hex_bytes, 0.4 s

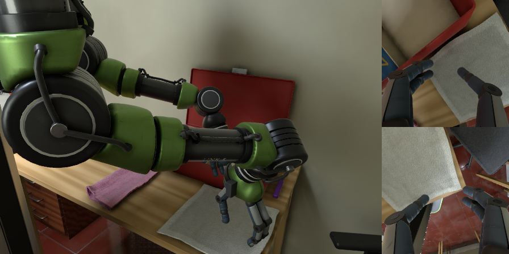R 116 432 462, 2 100 -3, 65 -3 -76, 65, tips 0 -41 146, 12 42 147, -12 40 147. L 105 443 670, 14 97 21, 33 15 -93, 46, tips 0 32 146, 12 -31 147, -12 -31 147. Base. Camera 527, 1 39 92, 100 -2 0

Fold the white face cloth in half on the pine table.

76D6B98788147FD6B399180087E7EA8007957EB8007987F28B086383F7CD6D5525A56800800800800800800800800800800800800
